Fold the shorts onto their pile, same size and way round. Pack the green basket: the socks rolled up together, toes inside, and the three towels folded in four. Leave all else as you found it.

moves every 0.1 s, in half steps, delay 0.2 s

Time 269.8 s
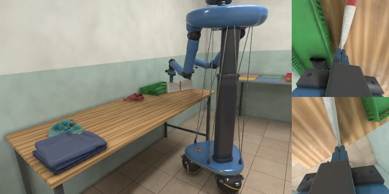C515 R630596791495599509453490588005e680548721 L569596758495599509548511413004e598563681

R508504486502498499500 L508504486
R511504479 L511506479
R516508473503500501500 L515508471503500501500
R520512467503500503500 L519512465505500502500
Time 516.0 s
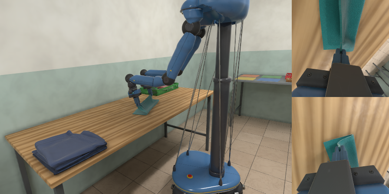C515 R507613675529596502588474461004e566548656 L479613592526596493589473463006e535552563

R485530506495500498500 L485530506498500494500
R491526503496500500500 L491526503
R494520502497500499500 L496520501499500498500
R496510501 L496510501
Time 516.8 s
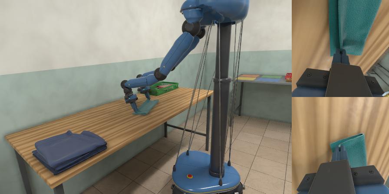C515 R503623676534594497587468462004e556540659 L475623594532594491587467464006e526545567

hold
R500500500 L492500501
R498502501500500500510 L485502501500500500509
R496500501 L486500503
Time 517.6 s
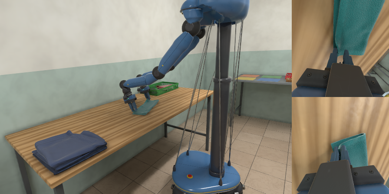C515 R502623677533594497587468462024e554539660 L472623595532594491587467464032e522542568

R488460507503500507500 L488458507503500507500
R491454503503500507500 L489454504503500509500
R494454500503498507505 L492454501503500509503
R495462493503494507500 L493460498504500511500
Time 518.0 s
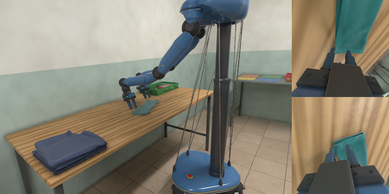C515 R499617678530595498588472462035e557541659 L469616596528596492589471464034e525544567

R498470488500488506500 L495468493504500511500
R499472481500482504500 L497474491505500513500
R498474477500478504505 L494476489503500514500
R499476475497474503500 L496478489503500514500
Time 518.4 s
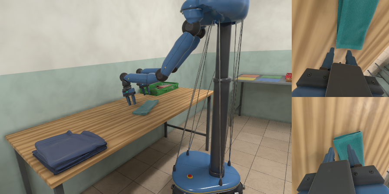C515 R498609677525597501591477466040e561544657 L468609596521598495591479463037e528547565

R500476470497470503503 L495478487506500515500
R501478468497466503500 L495480487506500517500
R500480466497464503503 L494480485504500516503
R499484464496464501500 L494482485504500516500
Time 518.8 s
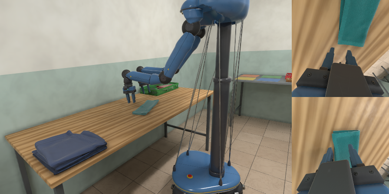C515 R498604671522598504597479485048e564547654 L467604593509600498592491463037e534551562

R501486463496464501500 L494482485504498516500
R499488464497466503500 L496482484504498516500
R500492466495468504505 L497482486506500515500
R499494468496470501500 L495482487506500515500
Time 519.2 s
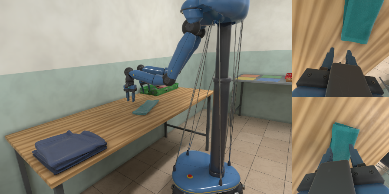C515 R498600662517598507597482516051e567550649 L465599589495600502593505463037e542555558

R500496470497472503500 L497482486505500513503
R498498471497472503500 L495482487504500511500
R498500471497474503504 L496482489504500511500
R498500471497474503500 L498482488505500513500
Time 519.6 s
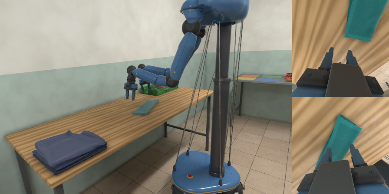C515 R498599655513599508591485538056e570551646 L465595586485599506592516464041e546558555

R500500470497472503500 L499482485505500513500
R500500470497472503500 L497480486502500512500
R498500471498474505503 L498482488502500512500
R498500471498474505500 L498484488504500511500
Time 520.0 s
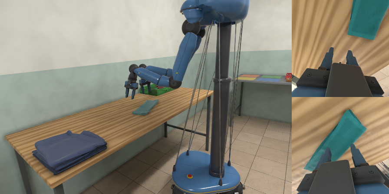C515 R497599649509599509581488557060e572552644 L464591583475596509590526464041e551559552

R500500470497472503500 L497484486506500511503
R498498471497470503500 L497482486504500511500
R498498471497472503504 L497482486504500511500
R498500471497472503500 L499486485504500511500
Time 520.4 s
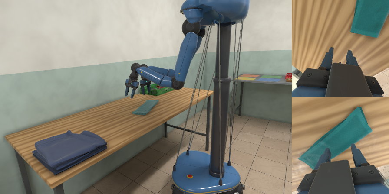C515 R497599643504600508570491571063e573553642 L463588581468594512587534465041e554560551

R498500471495472504500 L499486485504500511500
R498500471495472504500 L499484485503500509500
R498500471498472505503 L500484487503500509500
R499500475497476503500 L498488490505500509500
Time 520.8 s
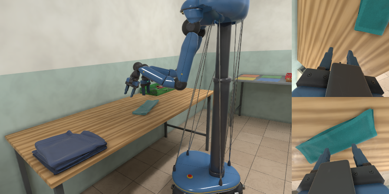C515 R497599637500600506552495585067e575554641 L463584578460590515584543467044e558561549

R499498479499480503500 L498492490505500507500
R499498485499486503500 L499494492
R499500492498492501500 L500496496501500502500
R499500498498496501500
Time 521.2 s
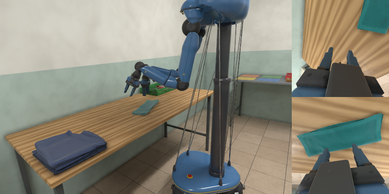C515 R496599631496600504536498593070e576554639 L462582575455587518581549468044e561561547

L500498500
R500500500500500500500
hold
hold
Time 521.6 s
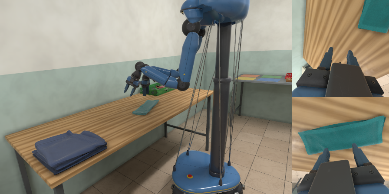C515 R496599630496600503532499595070e576554639 L462581575454587518581550468044e561562547

hold
hold
L500500500
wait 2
R503506501
R503514503
R502522506
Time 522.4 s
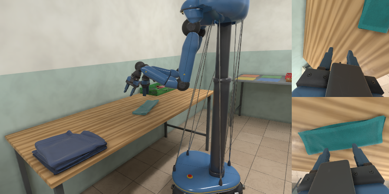C515 R496599630496600503532499595070e576554639 L462581575454587518581550468044e561562547

R503530507501500502500
R505536507
R505540507
R505542507
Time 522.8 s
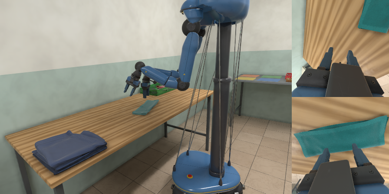C515 R497605631495600503532499595070e578555640 L462581575454587518581550468044e561562547

R504542505503500501500
R502544506
R501544504
R501542502
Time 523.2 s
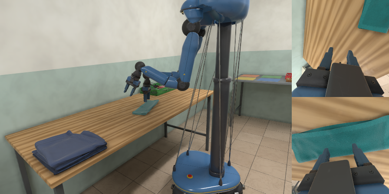C515 R497615633495600504532498595070e580556640 L462581575454587518581550468044e561562547

R502540499
R500536500
R500530500
R500520500
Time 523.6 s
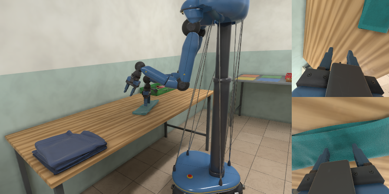C515 R497625633495600504532498595070e579556640 L462581575454587518581550468044e561562547

R500512500
hold
hold
hold
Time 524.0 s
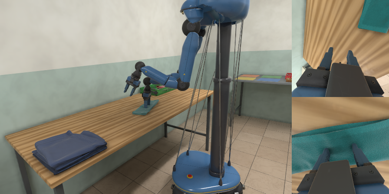C515 R497627633494600504532498595070e579555640 L463581575454587518581550468044e561562547

R501506502500500500490
R501506504500500500490
R502504506502500499490
hold
R504506505502500499490
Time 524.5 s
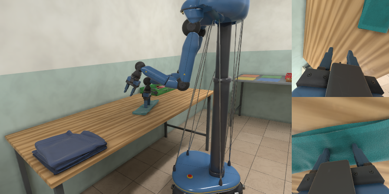C515 R497627633494600503532499595069e579556640 L463581574454587518581550468044e561562547

R505506507500500500490
R505506507500500500490
R505506507502500499490
R504504505501500497490
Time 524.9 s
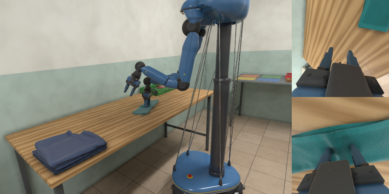C515 R497627634494600503532499595060e580556640 L462581574454587518581550468044e561562547

R505506507501500497490
R505506507502500499490
R505504507502500499490
R504506505500500500490
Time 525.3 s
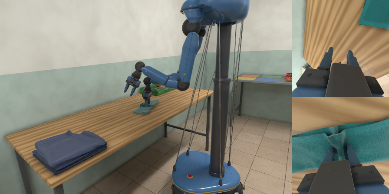C515 R498627634494600504531498595040e580556641 L462581574454587518581550468044e561562547

R504506505500500500490
R504506505501500497490
R505506507501500497490
R505506507500500500493
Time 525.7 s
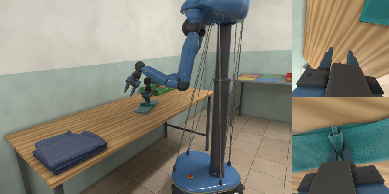C515 R498627635494600504531498595015e580556641 L463581574454587518581550468044e561562547

R504506505500500500493
R504506505502500499495
R504506505502500499495
R503506503501500497495
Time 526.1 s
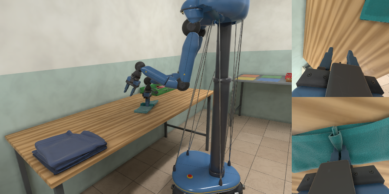C515 R498627636494600504531498595011e581556641 L462581574454587518581550468044e561562547

hold
hold
R503496503
R503484503
R501470502501500502500
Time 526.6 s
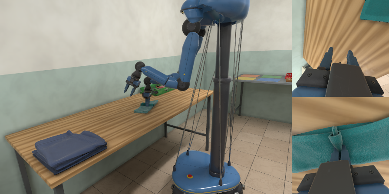C515 R498627636494600504531498595010e580556641 L462581574454587518581550468044e561562547

R500456500
R500446500
R500440500503500501500
R498438501
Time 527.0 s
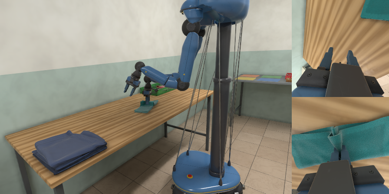C515 R499619636494600504531498595010e582557641 L462581575454587518581550468044e561562547

R498440501503500501500
R496438501503500503500
R496438501504500505500
R493436505504502505500
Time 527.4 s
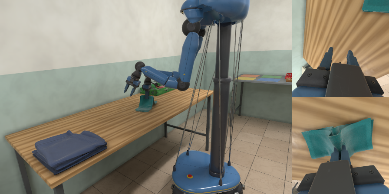C515 R498606637492599506531497595010e582557641 L462581575454587518581550468044e561562547

R489436506505502507500
R486438507505502507500
R485442510507504506500
R481446513504504505500
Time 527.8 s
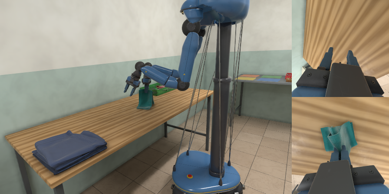C515 R496592637487599509532496595010e580556641 L462581575454587518581550468044e561562547

R475452514501504504500
R467458521499504503500
R460462525500504504500
R455464528500506504500
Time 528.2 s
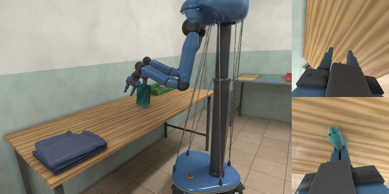C515 R491580640484598511535495593010e573553641 L462581574454587518581550468044e561562547

R452466531497506503500
R452468531497506503500
R454470530497508503500
R456470531497508503500
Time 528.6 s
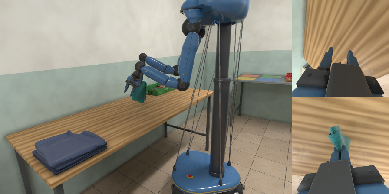C515 R481572647482598510539498592010e563547643 L462581575454587518581550468044e561562547

R456470531496508501500
R456472531496508500500
R457474533496508500500
R464478528496506501500
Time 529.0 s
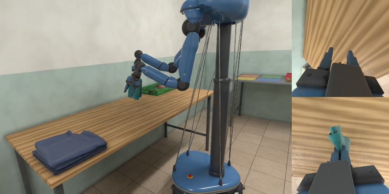C515 R471566654482598509544500590010e554540647 L462581575454587518581550468044e561562547

R470484522498506501500
R478488515497506499500
R486492509
R496496506
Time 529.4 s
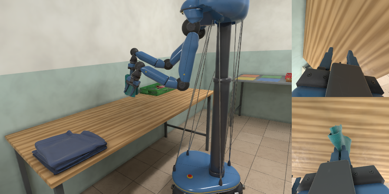C515 R463562659483598507549502587010e547533650 L462581575454587518581550468044e561562547

hold
hold
hold
hold
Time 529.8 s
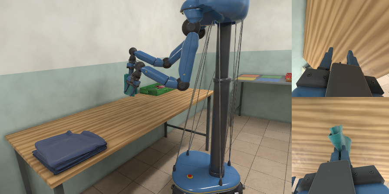C515 R462562660483598507549503587010e546532650 L462581575454587518581550468044e561562547

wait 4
B498495502
B495487504
L503498501 B492478505
B489472506
B487466508
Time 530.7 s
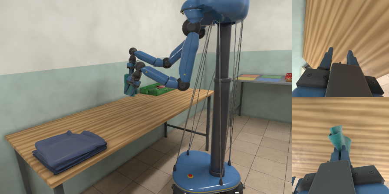C515 R463562661483598507548502587010e549532654 L464582575454587518581549469044e565562551

B485461510
B483456511
B482453512
B482451513
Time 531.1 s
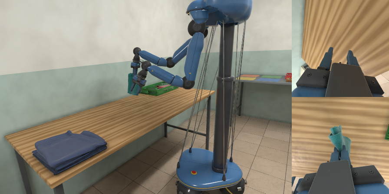C515 R472561670483598506547503588010e557532662 L475581583453587517582550471044e575562559

B482450513
B481449512
B481450512
B482452512
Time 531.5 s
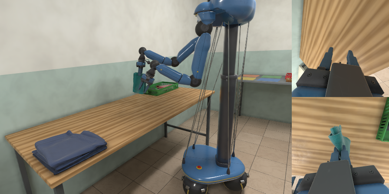C515 R484561681483598506543503590010e569532677 L491581595453587515583550474044e591562575

B483455512
B484458511
B486463509
B488469507
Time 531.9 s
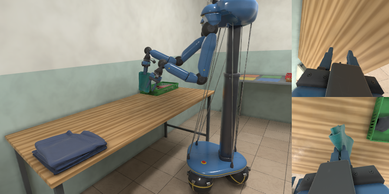C515 R498561695482598505540503592010e584532696 L508581610452587513584550477044e610562595

B490475506
B493482505
B496489503
hold
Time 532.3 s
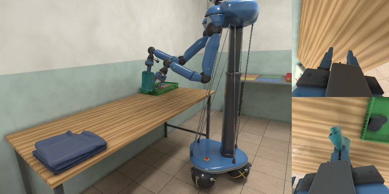C515 R505561703482598504538503593010e590532704 L517581618452587512584550479044e619562604

hold
hold
hold
hold
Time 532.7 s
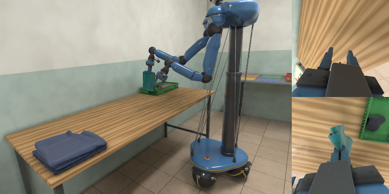C515 R506562704482598504537503593010e591532705 L518581619452587512584550479044e619562605

hold
hold
hold
hold
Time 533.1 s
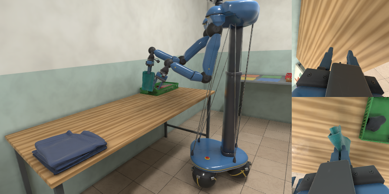C515 R506562704482598504537503593010e591532705 L518581618452587512584550479044e619562605

hold
hold
hold
hold
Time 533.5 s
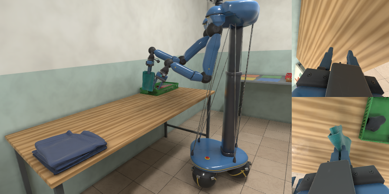C515 R506562704482598504537503593010e591532705 L517581618452587512584550479044e619562605

hold
hold
hold
hold
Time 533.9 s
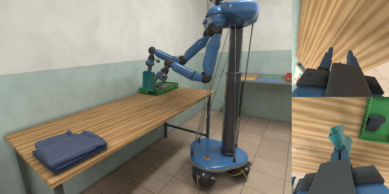C515 R506561704482598504537503593010e591532705 L518581619452587512584550479044e619562605

hold
hold
hold
hold
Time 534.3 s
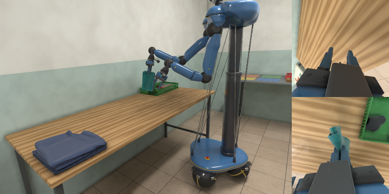C515 R506562704482598504537503593010e591532705 L518581619452587512584550479044e619562605

hold
R500498511500502500500
R500498523500504500500
R501500536500506500500
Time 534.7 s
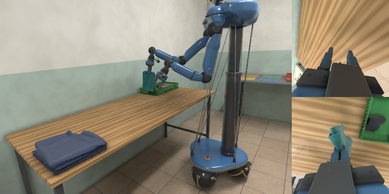C515 R506562704482598504537503593010e591532705 L518581619452587512584550479044e619562605

R503500548500508500500
R503500561501510502500
R505500566501512502500
R508500567500512500500
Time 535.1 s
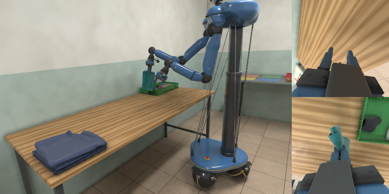C515 R506562713482598505542503591010e591533710 L518581619452587512584550479044e619562605

R510498567500512500500
R513498563501510502500
R517500562501510502500
R520502561502510499500
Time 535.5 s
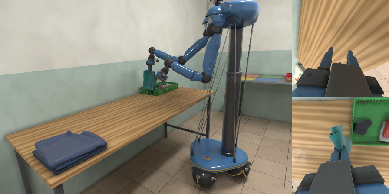C515 R507561728482598507550503587010e592533717 L518581619452587512584550479044e619562605

R524500559502508499500
R526498559501508502500
R528500558501508502500
R530500557503508501500
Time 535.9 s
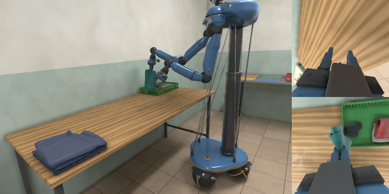C515 R511562740482598508555503584010e594535721 L518581619452587512584550479044e619562605

R532500558503508501500
R534500558503506501500
R534502558503506501500
R536500557502506499500
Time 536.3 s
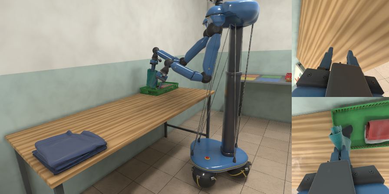C515 R519562755481598511560503580010e600538727 L518581619452587512584550479044e619562605

R538500556502506499500
R539502554
R541502553502504499500
R542500550502504499500
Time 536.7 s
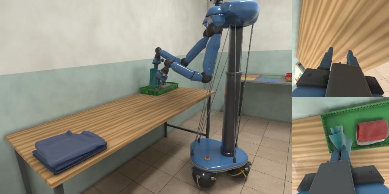C515 R527562767482597512563502578010e604541732 L518581619452587512584550479044e619562605

R544500550504504499500
R544500550503502497500
R546498549503502497500
R546500549505502496500
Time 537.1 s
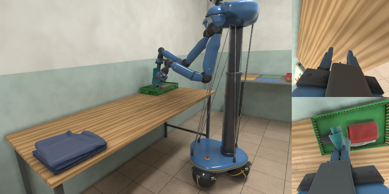C515 R535563777482597514564501577010e608542735 L518581619452587512584550479044e619562605

R546500549505502496500
R546500549505504496500
R546500549506504493500
R548500548508502493500
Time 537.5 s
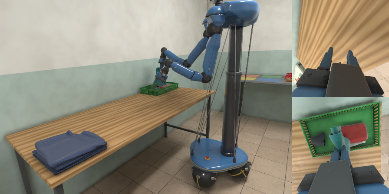C515 R546563790485597517565496576010e613544740 L518581619452587512584550479044e619562605

R548500548509502495500
R548500548506502493500
R550502548505502492500
R552502547507502489500
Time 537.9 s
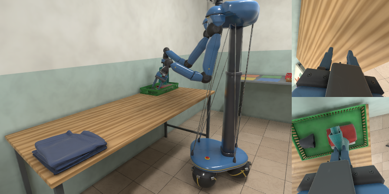C515 R556563801490597523566490574010e617545743 L518581619452587512584550479044e619562605

R553502546508502486500
R553504544508502486500
R550506541510502486500
R540508532510502486500
